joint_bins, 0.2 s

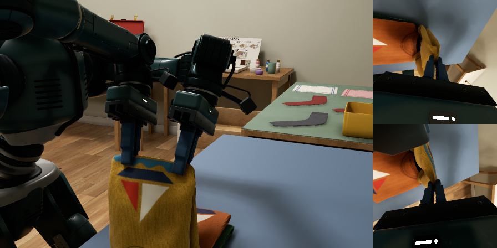R joints 122 24 -109 119 -78 99 -93, 376 -144 1012, 18 -45 -88, -4 -89 45, 6. L joints 89 0 -74 67 97 -82 -113, 476 -144 1010, -8 -44 -89, 1 -90 44, 7. Torso joints 353. Base. Camera 749 -758 1262, -38 89 -25, 92 40 1

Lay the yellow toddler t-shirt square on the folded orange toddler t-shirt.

126 120 131 122 130 129 131 10 126 136 130 135 129 127 128 11 128 128 128 128
